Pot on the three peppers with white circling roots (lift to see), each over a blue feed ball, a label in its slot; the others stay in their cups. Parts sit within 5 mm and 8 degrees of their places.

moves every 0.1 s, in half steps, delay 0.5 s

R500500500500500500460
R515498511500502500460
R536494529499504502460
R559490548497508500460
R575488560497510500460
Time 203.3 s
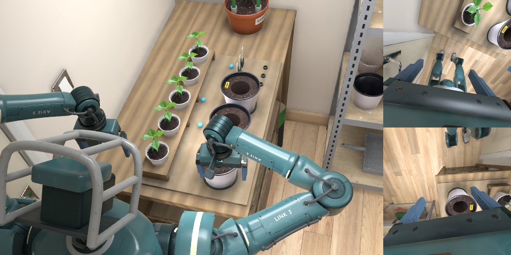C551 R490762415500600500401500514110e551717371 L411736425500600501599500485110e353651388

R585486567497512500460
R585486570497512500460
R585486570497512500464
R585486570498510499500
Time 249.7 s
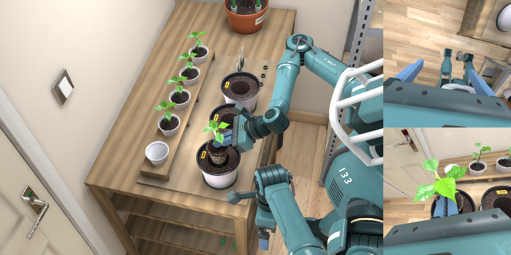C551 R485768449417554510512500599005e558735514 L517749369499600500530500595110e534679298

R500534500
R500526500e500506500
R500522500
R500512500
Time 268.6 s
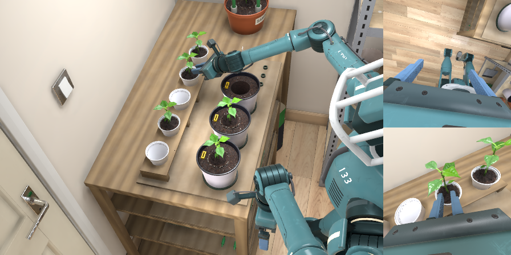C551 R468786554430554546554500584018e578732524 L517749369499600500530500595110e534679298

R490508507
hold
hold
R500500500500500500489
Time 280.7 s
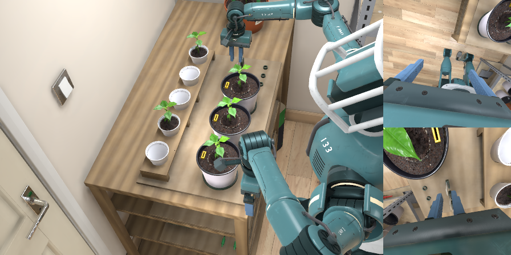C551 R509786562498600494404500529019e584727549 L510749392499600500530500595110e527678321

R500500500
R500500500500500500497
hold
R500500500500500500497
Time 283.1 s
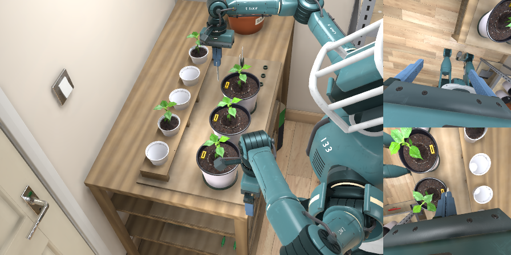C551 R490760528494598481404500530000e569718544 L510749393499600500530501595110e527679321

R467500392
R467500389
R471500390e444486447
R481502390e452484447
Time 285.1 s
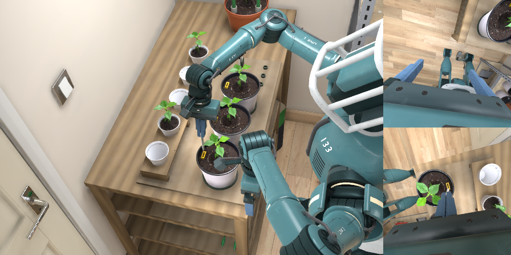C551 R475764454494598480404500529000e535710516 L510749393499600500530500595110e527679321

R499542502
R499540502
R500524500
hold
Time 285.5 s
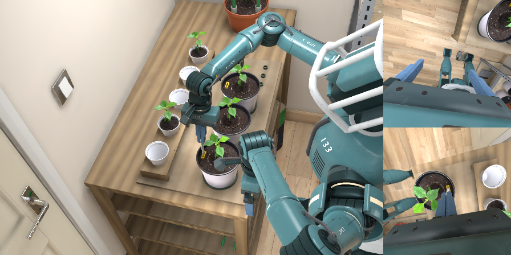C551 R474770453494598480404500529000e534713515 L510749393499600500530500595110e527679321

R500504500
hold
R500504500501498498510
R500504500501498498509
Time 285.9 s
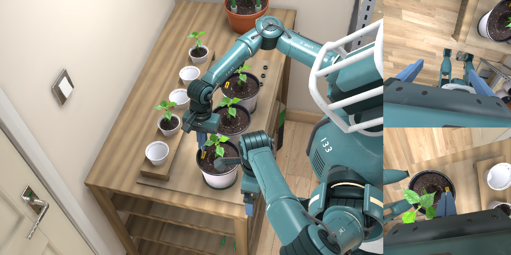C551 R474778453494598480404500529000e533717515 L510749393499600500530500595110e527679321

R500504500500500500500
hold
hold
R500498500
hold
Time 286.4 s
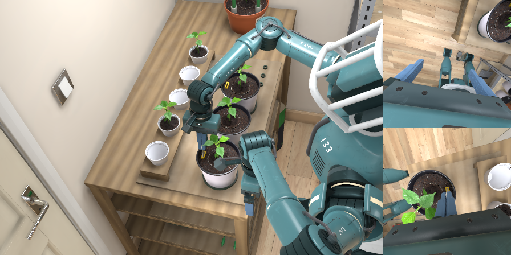C551 R474779453494598480404500529005e533717515 L510749393499600500530500595110e527679321

hold
R499472504500500500513
R494448515
R486452549
R482476583e523494529
R492492603e535498543
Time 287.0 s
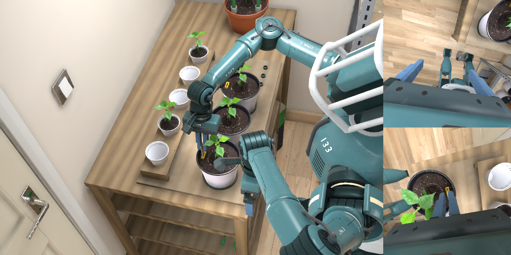C551 R474779453494598480404500529009e533717515 L510749393499600500530500595110e527679321

R511498604
R525502605
R532502605
R535504602
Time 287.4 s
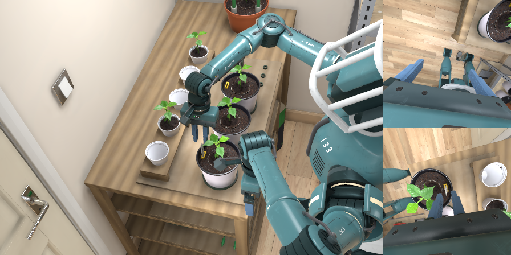C551 R473771457494598480404500529022e535715517 L510749392499600500530500595110e527679321

R535504602
R533502604
R532502605e554508534
R533502604e555504530
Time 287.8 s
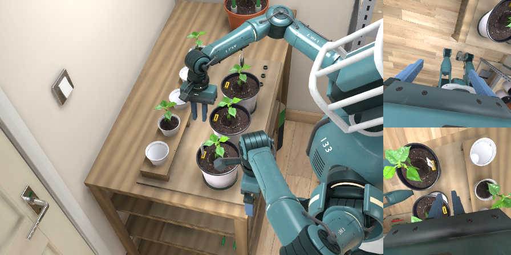C551 R474770480494598480404500529022e544715527 L510749392499600500530500595110e527679321

R533502604
R533504604
R533504604
R533504604
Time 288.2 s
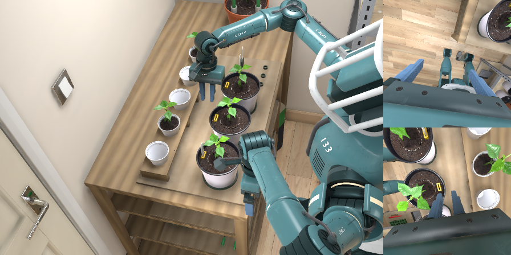C551 R481771501494598480404500529022e556718538 L510749393499600500530500595110e527679321

R535506602
R539510600500500500500
R541516597
R547524596e529506508
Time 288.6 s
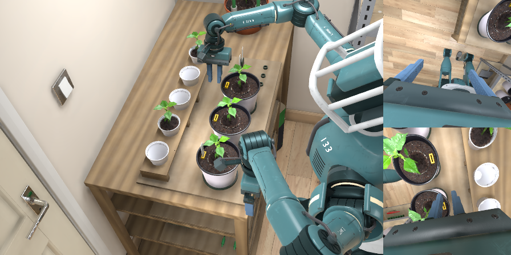C551 R488771524494598480404500529022e567720543 L510749393499600500530500595110e527678321

R550532591
R552534588
R552536582
R544530569
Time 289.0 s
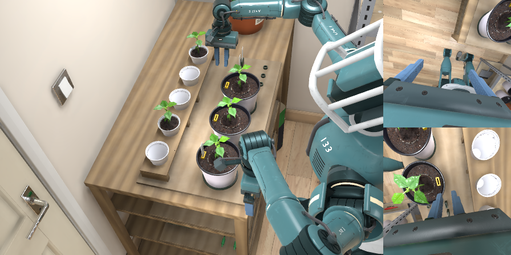C551 R496772545494598480404500529022e574723547 L510749393499600500530500595110e527678321

R531522550
R517512527
hold
hold
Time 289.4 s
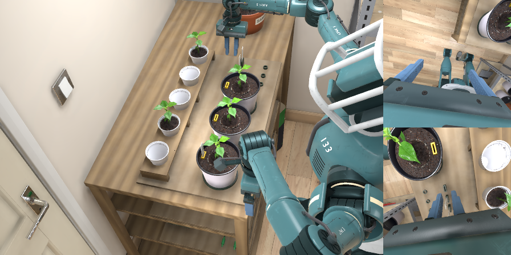C551 R506778565494598480404500529022e580725548 L510749393499600500530500595110e527679321

hold
hold
R500518497500502500500
R499536492500502500497
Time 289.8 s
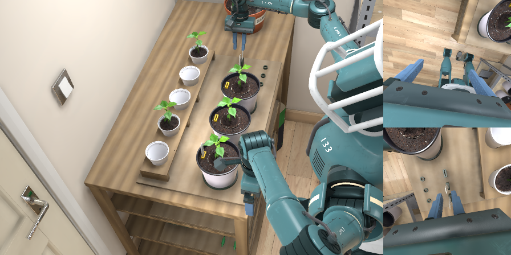C551 R513783576494598480404500529022e582728549 L510749393499600500530500595110e527679321

R500544490
R497540490500500500497
R498534493
R499526494500500500497
R500514497
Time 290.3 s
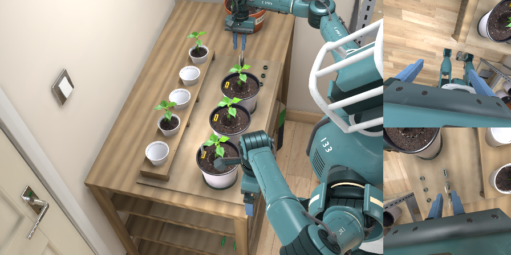C551 R513785576494598480404500529022e582728549 L510749393499600500530500595110e527679321

hold
hold
R498500499500500500497
hold
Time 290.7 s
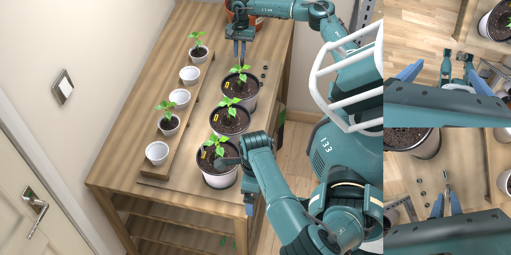C551 R513793574494598480405500530016e582731549 L510749393499600500530500595110e527679321

R500500500500500500497
hold
R500500500500500500497
hold
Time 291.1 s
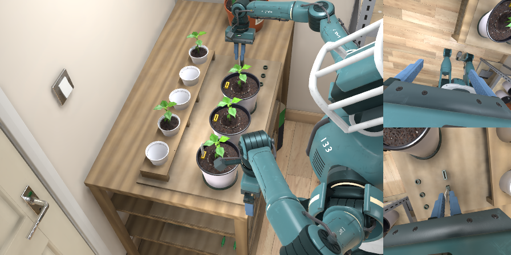C551 R513795574494598480405500530013e582731549 L510749393499600500530500595110e527679321

hold
hold
R500474500
R500446497
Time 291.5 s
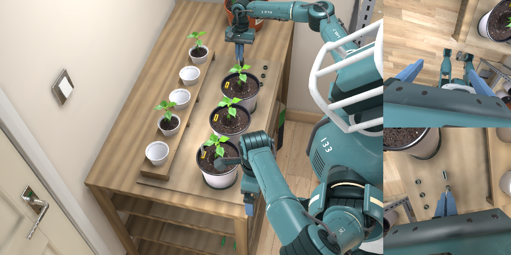C551 R513795574494598480405500530002e582731549 L510749393499600500530500595110e527679321

R489424485
R477416471
R463418456e483466493
R455426443
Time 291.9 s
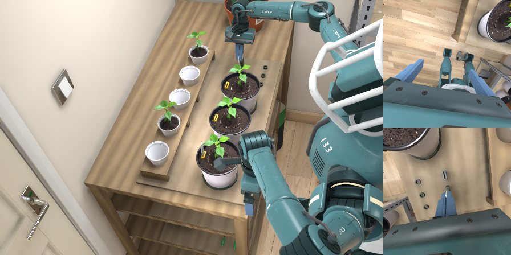C551 R513795574494598480405500530000e582731549 L510749393499600500530500595110e527679321

R453430436
R453436431
R455450423
R458466412
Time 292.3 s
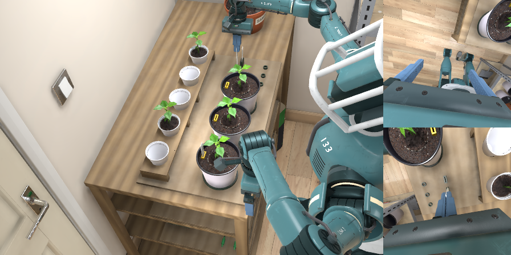C551 R509778569494598480405500530000e582727549 L510749393499600500530500595110e527679321

R462480406
R466490401
R470498399e474486488
R470502399e471484486
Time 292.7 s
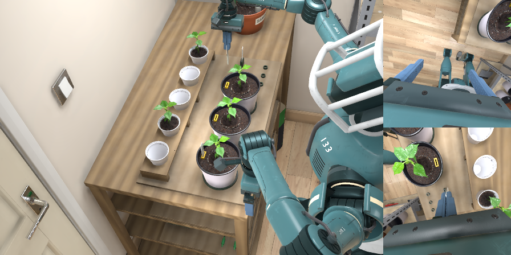C551 R500764556494598480405500530000e576721547 L510749393499600500530501595110e527678321

R471502400
R474502400
R487504396
R499506400
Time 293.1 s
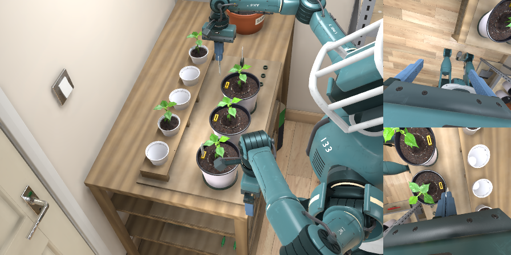C551 R492761535494598480405500530000e571718545 L510749393499600500530501595110e527678321

R506506418
R509504440499498502500
R505502469
R503502490e500492497
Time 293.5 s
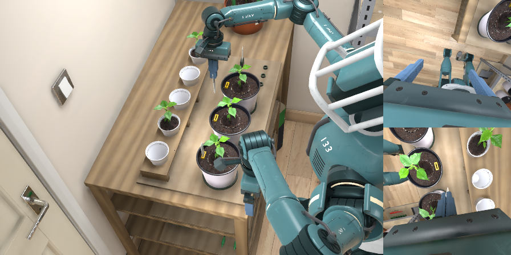C551 R486761514494598480405500530000e564716541 L510749393499600500530501595110e527678321

hold
hold
hold
R497508488
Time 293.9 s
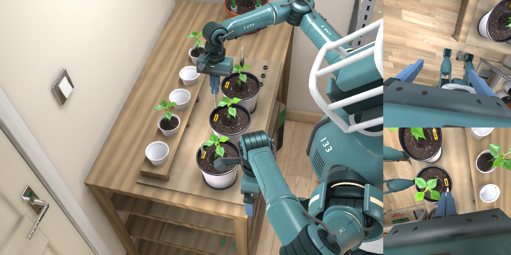C551 R487762498493598480404499529000e560715539 L510749393499600500530500595110e527678321

R493518475500500497500
R493522475
R495524486
R499524494
R500526500
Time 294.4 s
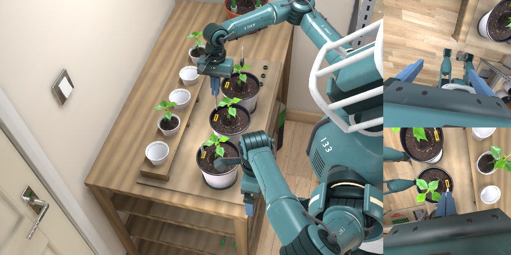C551 R488762497493598480404499529000e560714539 L510749393499600500530500595110e527678321

R500532500
R500540500
R500544500
R500540500
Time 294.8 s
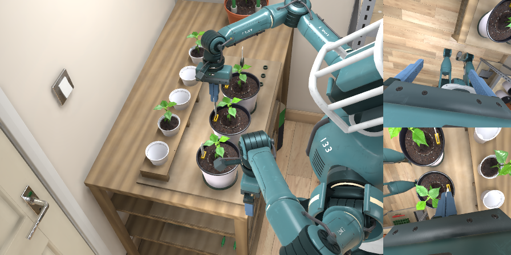C551 R486766493495598480404501529000e557715538 L510749392499600500530500595110e527678321

R500526500
hold
hold
R500502500500500500510
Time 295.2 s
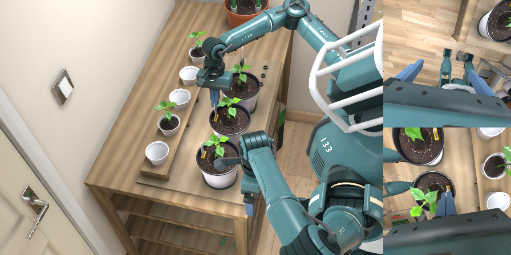C551 R486773493494598480404501529000e557718538 L510749393499600500530500595110e527678321

R500502500500500500509
hold
hold
hold
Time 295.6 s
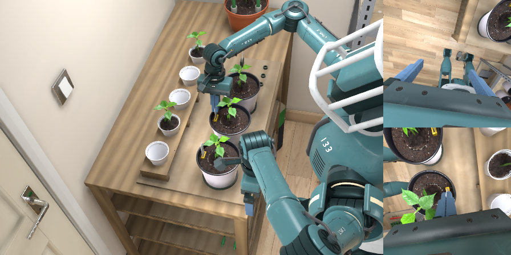C551 R486779493494598480404500529000e557720539 L510749393499600500530500595110e527678321

hold
R498472506500500500513
R494448518
R487452555
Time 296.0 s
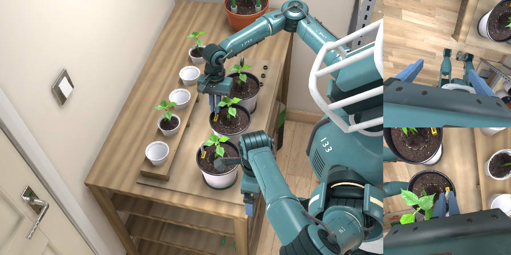C551 R486779493494598480404501529009e557720539 L510749393499600500530500595110e527678321

R484476590e517494507
R497494609
R516502611
R531504607
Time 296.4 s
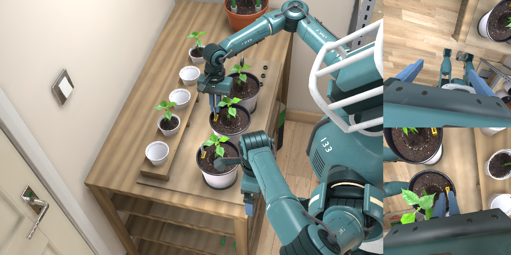C551 R486777493495598480404501529013e557720539 L510749393499600500530500595110e527678321

R535504608
R535506608
R537508606
R538510604e533508512
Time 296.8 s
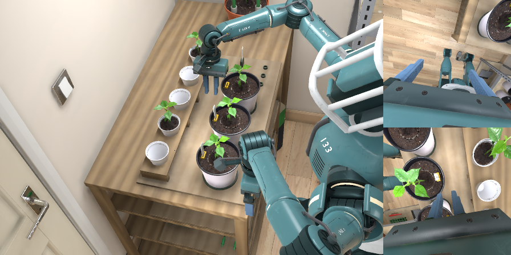C551 R484770509494598480404501529022e560718540 L510749393499600500530500595110e527679321

R541512604e530506510
R543518603e527506507
R546524600502500501500
R548526597
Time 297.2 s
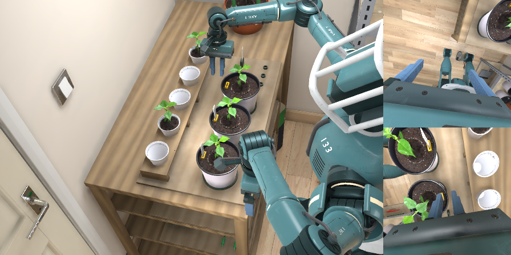C551 R491771532494598480404501529022e570722545 L510749393499600500530500595110e527679321

R551530597
R551530597
R550528594
R542524578
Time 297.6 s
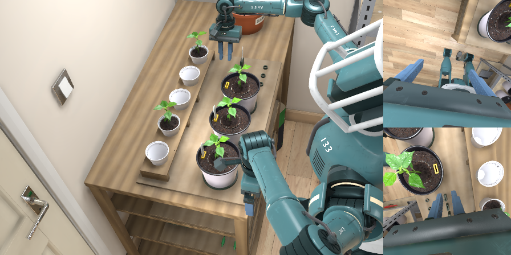C551 R500774555495598480404501529022e576723547 L510749393499600500530500595110e527679321

R530518557502502501500
R515510531
hold
hold
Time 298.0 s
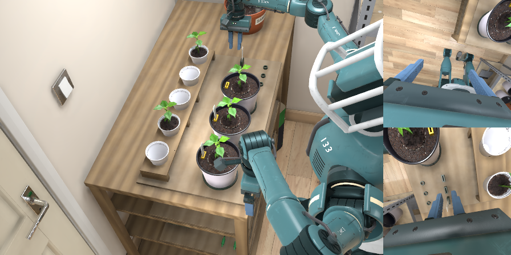C551 R510780575494598480404500529022e579727548 L510749393499600500530500595110e527679321

hold
hold
R500516497
R498532493500498500497
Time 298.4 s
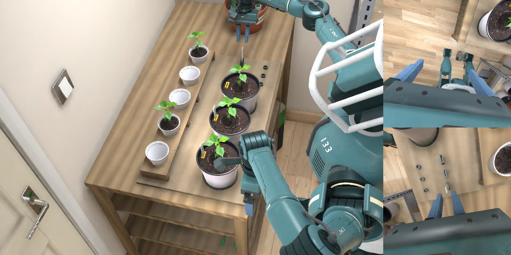C551 R517784588493598480405500530022e577729548 L510749393499600500530500595110e527679321

R496540492
R496538492498500499497
R498534493
R499528494500500500497
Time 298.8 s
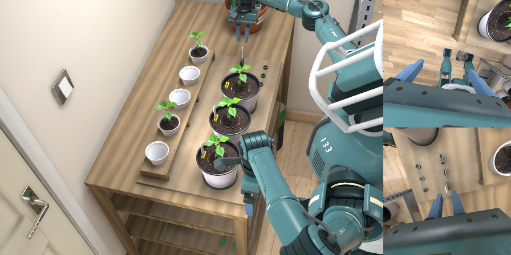C551 R517784588493598480405500530022e577729548 L510749393499600500530500595110e527679321

R500516497
R500504500500500500497
hold
R500500500500500500497
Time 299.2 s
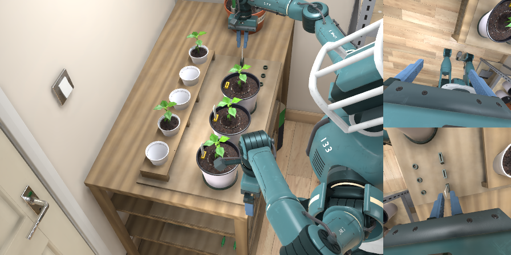C551 R517791587494598480404500529016e577732548 L510749393499600500530500595110e527679321

R500500500
R500500500500500500497
hold
hold
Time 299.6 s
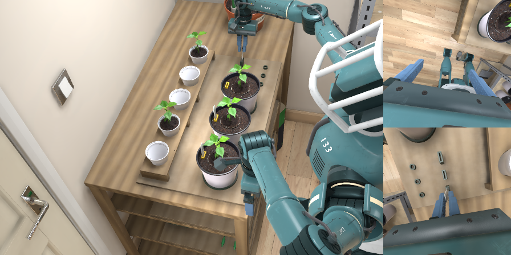C551 R517795586494598480404500529009e577733548 L510749393499600500530500595110e527679321

hold
R500472500
R498444496
R492426477
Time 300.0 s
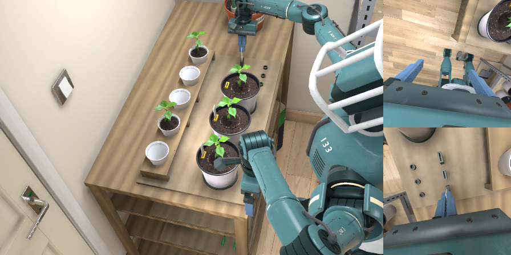C551 R517795586494598480404500529001e577733548 L510749393499600500530500595110e527679321

R483424455e522464501
R474430437
R467438424
R466444418
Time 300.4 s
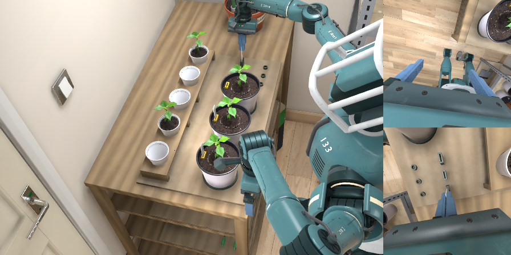C551 R516791586494598480404500529000e577732548 L510749393499600500530501595110e527679321

R464444417
R465448415
R466454411
R471470404
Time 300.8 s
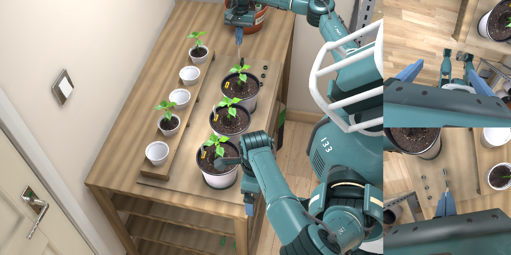C551 R512776576494598480404500529000e581726548 L510749393499600500530500595110e527678321

R475484405e491488496
R482496420e491488496
R489502440500500500500
R496504468
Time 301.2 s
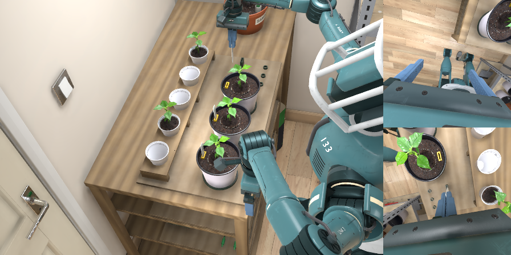C551 R505765558494598480404500530000e580722548 L510749393499600500530501595110e527678321

hold
hold
R499500502
hold
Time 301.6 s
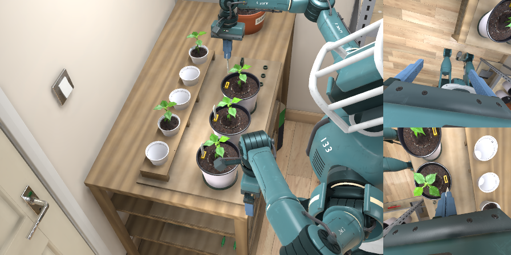C551 R500762539494598480404500530000e578719547 L510749392499600500530500595110e527678321

hold
hold
R495508486
R492518474
